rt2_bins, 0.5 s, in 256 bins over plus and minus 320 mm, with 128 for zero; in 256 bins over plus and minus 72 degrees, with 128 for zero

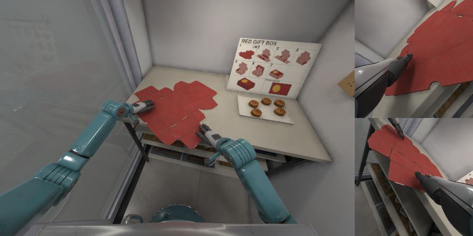R 424 -144 780, 7 2 -100, 98 18 7, 31, tips 55 104 75, 27 144 96, 4 155 101. L 611 189 776, 12 -4 -99, -92 38 -13, 30, tips 55 -104 75, 27 -143 97, 3 -155 100. Base. Head 0 50. Camera 169 -2 1303, 63 0 -77, 0 -100 0

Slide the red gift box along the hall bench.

0 128 128 128 128 128 128 183 128 128 128 129 128 128 128 128 129 128 128 128 128 128 128 215 128 128 128 128 128 128 129 129 129 97 135 128 128 128
